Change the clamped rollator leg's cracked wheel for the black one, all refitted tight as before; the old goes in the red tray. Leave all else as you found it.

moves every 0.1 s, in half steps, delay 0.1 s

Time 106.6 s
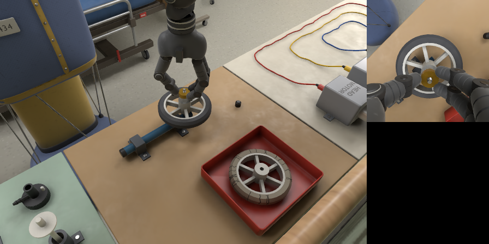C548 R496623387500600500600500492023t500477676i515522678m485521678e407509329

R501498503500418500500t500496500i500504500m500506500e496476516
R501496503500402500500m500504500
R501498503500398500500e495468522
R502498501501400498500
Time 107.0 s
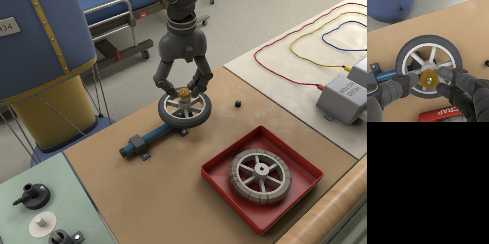C548 R496623387499600500587501549031t500472676i515526678m485526678e406503333

R502498501501404498500e497486510
R499498502500410500500t500499500i500501500
R499500502500408500500
R501498503500402500500e495472525
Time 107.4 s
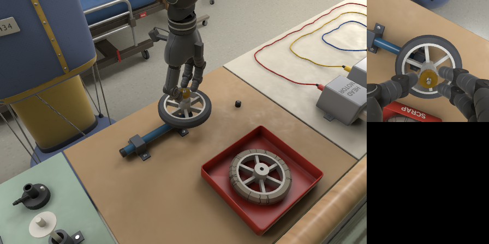C548 R496624387500600500536500593032t500472676i515527678m485527678e405499336

R501498503500400500500
R501498503500398500500e496468532
R503498504501396498500
R503498504501396498500e494466536
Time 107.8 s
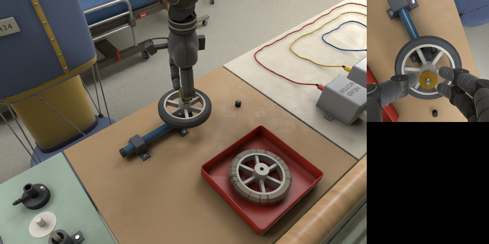C548 R497624387499600500464500593033t500471676i515527678m485527678e404492343

R501498503500394500500
R501498503498392499500
R501498503501392498500e497470539
R499498502501392498500
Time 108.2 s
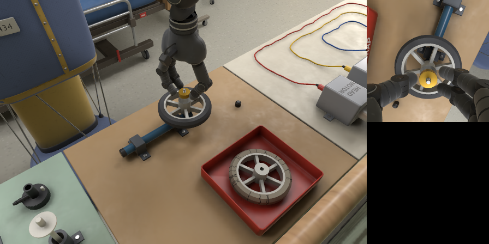C548 R497624387500600500409500541033t500471676i515527678m485527678e403484352

R499498502500394500500
R500498504500394500500e500472546
R500498504500392500500
R498498504501392498500
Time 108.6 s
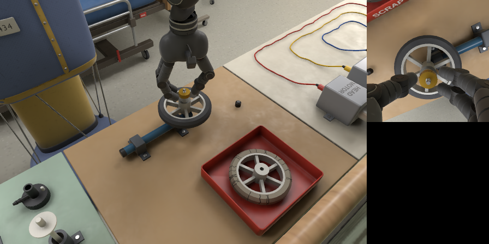C548 R497624388499600500406499465033t500471676i515527678m485527678e402477362

R498500504501392498500e498476549
R499498502501392498500
R501496503500392500500
R499498502500396500500
